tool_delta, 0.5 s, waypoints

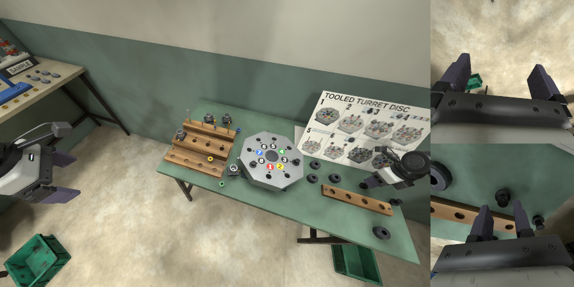R 647 568 201, 0 100 0, 98 0 18, 34. L -359 331 129, 17 98 11, 54 0 -84, 94. Base. Head 0 55. Camera 627, 0 82 57, 100 0 0

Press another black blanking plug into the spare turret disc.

R500500512500500500500 L500500499 B500500500 E499500
